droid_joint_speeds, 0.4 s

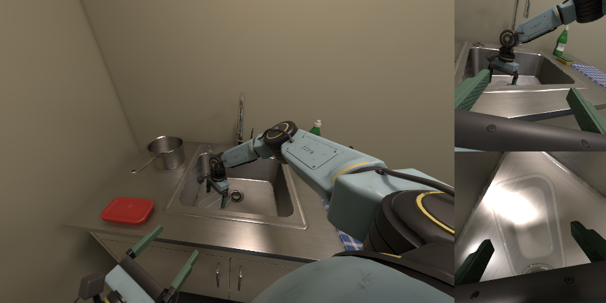R joints 79 37 -122 62 -67 50 -76, 516 -308 82, 0 16 -99, 100 4 0, 110. L joints 11 31 -54 128 -143 20 -9, 311 -64 297, 38 -92 -5, -92 -38 0, 110. Torso joints 371. Camera 92 -54 682, 66 -51 -56, -61 -79 0

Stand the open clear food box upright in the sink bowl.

[0.55, 0.29, -0.04, 0.70, -0.17, 0.26, 0.43, 0.00, 0.00, 0.00, 0.00, 0.00, 0.00, 0.00, 0.00, 0.00, 0.000]
